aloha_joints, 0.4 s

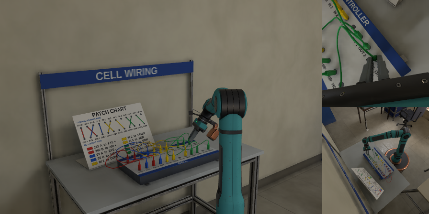R joints 37 2 108 33 80 70, 593 -255 81, 24 50 -83, 89 -45 -1, 11. Camera -680 878 694, 79 -57 -24, -59 -81 -2
[0.654, 0.039, 1.877, 0.583, 1.389, 1.225, 0.10]

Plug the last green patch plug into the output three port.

[0.652, 0.042, 1.893, 0.583, 1.369, 1.215, 0.00]
